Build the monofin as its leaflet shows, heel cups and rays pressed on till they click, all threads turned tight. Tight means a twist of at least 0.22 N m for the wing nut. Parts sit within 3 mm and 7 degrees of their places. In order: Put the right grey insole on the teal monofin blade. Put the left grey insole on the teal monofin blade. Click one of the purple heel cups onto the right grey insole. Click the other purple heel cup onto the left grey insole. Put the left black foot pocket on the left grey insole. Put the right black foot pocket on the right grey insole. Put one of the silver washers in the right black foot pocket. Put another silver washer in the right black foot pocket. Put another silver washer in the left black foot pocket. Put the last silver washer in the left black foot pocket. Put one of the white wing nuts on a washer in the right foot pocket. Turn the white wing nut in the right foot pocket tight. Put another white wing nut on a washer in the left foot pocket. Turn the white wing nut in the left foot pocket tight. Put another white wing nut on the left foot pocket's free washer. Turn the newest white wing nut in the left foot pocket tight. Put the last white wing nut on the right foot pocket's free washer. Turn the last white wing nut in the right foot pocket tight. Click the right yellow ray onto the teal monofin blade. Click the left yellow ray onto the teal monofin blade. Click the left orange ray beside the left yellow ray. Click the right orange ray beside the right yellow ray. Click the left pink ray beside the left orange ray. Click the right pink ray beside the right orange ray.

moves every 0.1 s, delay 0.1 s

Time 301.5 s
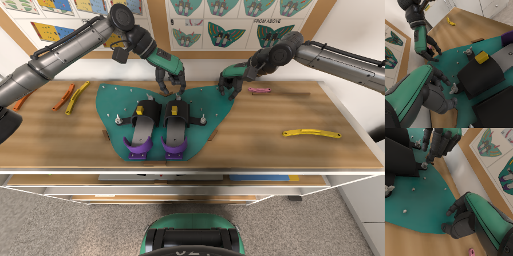C555 R530587346499600500430499571009t515530625i515564626m507544574r490540566l478539559e610539271 L481580342500600501400500507019t515477624i515429626m507456574r490460566l479461559e406546282 E500543

L482510502500512500500
L493512504
L501510506
L502504509
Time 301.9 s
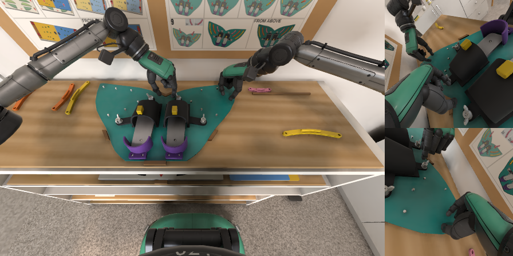C555 R530587346499600501430499571010t515529624i515564625m507544574r490540566l478539559e610539271 L477584343500600501402500518019t515477624i515429626m507456574r490460566l479461559e407547283 E500543

Ri500501500 L504501509
L505500508
L507500508
L509500507
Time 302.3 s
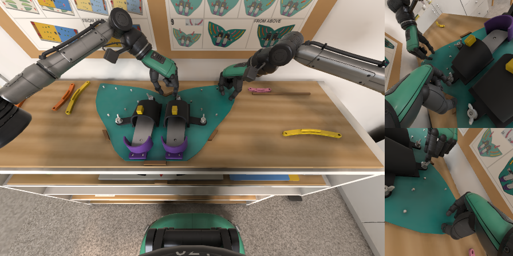C555 R530587346499600501430499571010t515529624i515564625m507544574r490540566l478539559e610539272 L478584347500600501402500518017t515477624i516432625m507456574r490460566l479461559e410547285 E500543

Li498497500
Li498495500
Li498493500
Li498492501
Li498491501
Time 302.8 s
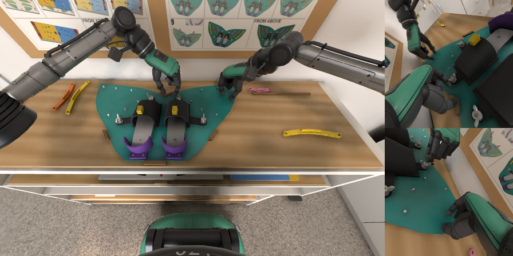C555 R530587346499600501430499571010t515529624i515564625m507544574r490540566l478539559e610539271 L480584347500600501402500518016t515477624i515434624m507456574r490460566l479461559e412546286 E500543

L498500500i498490501
L494498499499500500500t500498500i499497501
L495493499i500500501
L499489500499496500500t501493499i502509499m500500499r500500499l500500499
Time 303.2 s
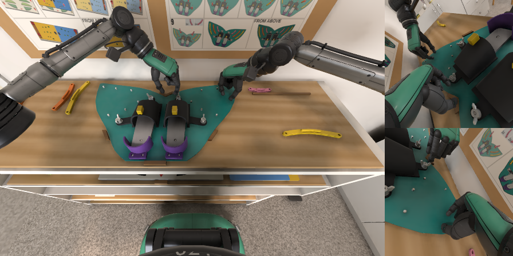C555 R530587346499600500430499571010t515529624i515564625m507544574r490540566l478539559e610539271 L478584347500600501402500518019t515476624i514428625m507456574r490460566l479461559e411546285 E500543

L506489498500477501500t501487497i502515496m500500497r500500497l500500498
Ri499501500 L511492495500457501500t500499501i500503500m499500500r500500501l500500501e470496482
L514495492500447500500t500501500i500500501r500500501l500500501e468494480
L514497492500447499500t499506502i499494502m500500502e477492485
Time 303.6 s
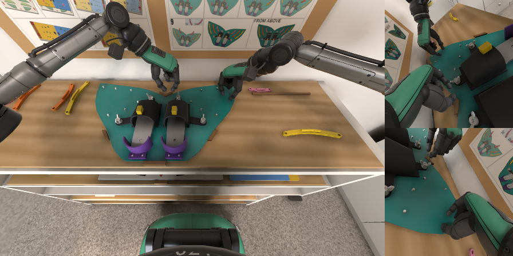C555 R530587346499600500430499571010t515529624i515564625m507544574r490540566l478539559e610539271 L480580346499600500402499479006t515469623i516438624m506456573r490460565l479461559e402544280 E500543

L514499492501449499500t500502501e488497491
L514500493501451499500e498501498
L512501494500450499500e508502506
L507501497500446499500e517501513
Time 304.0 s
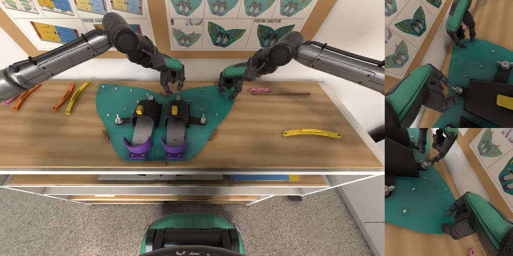C555 R530587346499600500430499571010t515529624i515564625m507544574r490540566l478539559e610539271 L486580343500600500440500420012t515472625i515434625m507456574r490460566l479461559e400544279 E500543

L503500500500443500500e527501518
L501500501500442500500
L501499501500441501500
L500501500499441501500e549500523
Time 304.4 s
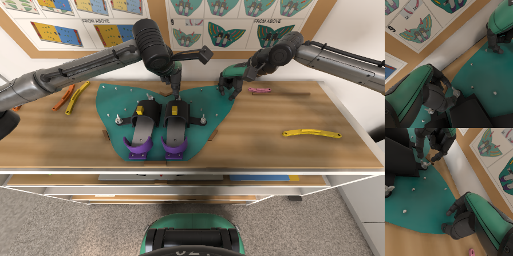C555 R530588346499600500430499571010t515529624i515564625m507544574r490540566l478539559e610539271 L487580342502600501515501401012t515472625i515434625m507456574r490460566l479461559e413545287 E500543

L500502500499449501500e543491519
L500507500497470502500e526489512
Rt501499500 L500511500496490502500e511492505
L499514501e501497501
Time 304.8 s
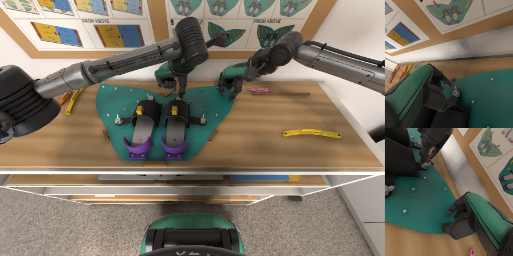C555 R530587346499600500430499571010t515529624i515564625m507544574r490540566l478539559e610539271 L487581342501600499566499425012t515472625i515434625m507456574r490460566l479461559e424542292 E500543

L500511501499500500500e500497500
L500509500e500496501
L500504500t500494499i500504500e500495501
Ri500501501 Lt500493499i500505500
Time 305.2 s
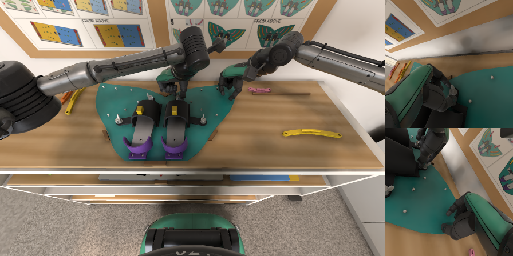C555 R530587346499600501430499571010t515529624i515564625m507544574r490540566l478539559e610539271 L487586342501600498566498425012t515472625i515434625m507456574r490460566l479461559e424541292 E500543

Lt500494500
Lt500496500i501505500
Lt500502500i501505500
Ri499501500 Lt500499500i500502500
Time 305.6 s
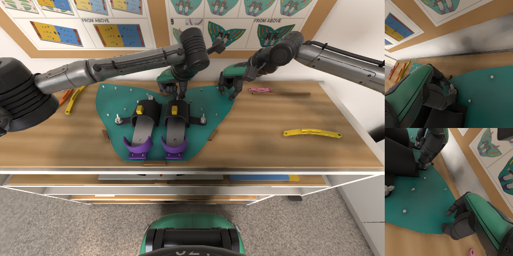C555 R530587346498600501430498571010t516529624i515564626m507544574r490540566l478539559e610539271 L487586342501600498566498425004t515467625i516439626m507456574r490460566l479461559e424540292 E500543

Lt501493498i501506498m500500499
Lt501485496i501511496m500500497r500500497l500499498
Rt499500500 Lt502481493i503516493l501500497
Lm500500497l501499497
L500500501499505500500t502482494i503516494m500500497r500500497l501499498
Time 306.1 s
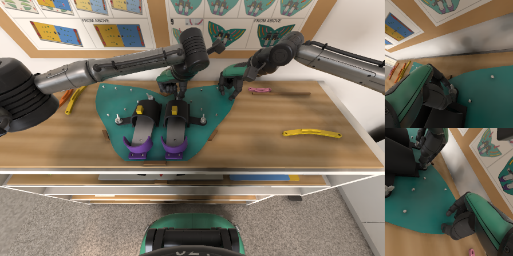C555 R530587346498600501430498571010t515529624i515564626m507544574r490540566l478539559e610539271 L487586342501600498566498425002t515465624i516441625m507456571r490460563l479461557e424540292 E500543

Ri499502500 L500500501496518499500m500500497l500500498
L500500501494530498500m500500497r500500497l500500498
L500500502493536497500
L500500502494537496500t499483494m500500497r500500497l500499498e474497489
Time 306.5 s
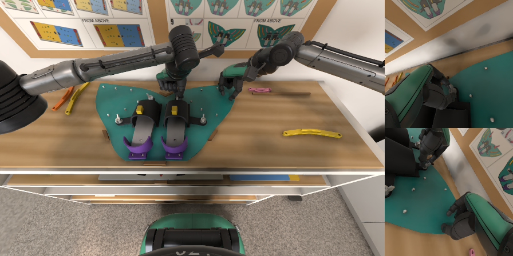C555 R530587346499600501430498571010t515529624i515564625m507544574r490540566l478539559e610539271 L487586342501600490536491407002t517465624i516440625m507456568r491460560l479460554e417540289 E500543

Rt499500500 L501500501496536495500
L501500500498536495500
Rt499501501 L501500500501536495500m500500497r499499498l500499498
L501500499504536495500
